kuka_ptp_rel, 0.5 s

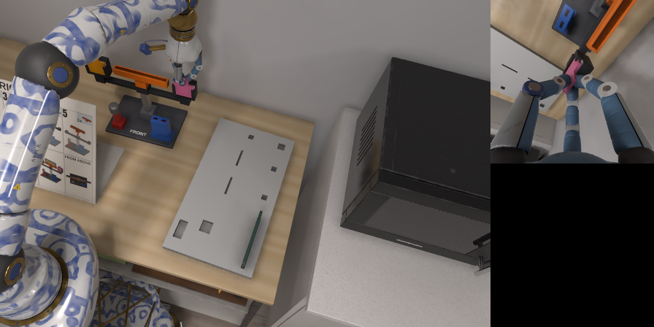R joints -1 55 -34 52 29 82 -28, 645 -133 235, -3 3 -100, 100 3 -3, 2, tips 0 -11 147, 7 5 147, -7 5 147. Torso joints 585. Base. Camera -3 -415 1018, 49 6 -87, 26 -96 8

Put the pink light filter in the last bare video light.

GRIP(19.6)
SET_thumb({thumb_x 0.0, thumb_y -23.2, thumb_z 5.2})
SET_index({index_x 15.2, index_y 14.9, index_z 4.4})
SET_middle({middle_x -15.7, middle_y 14.9, middle_z 5.4})
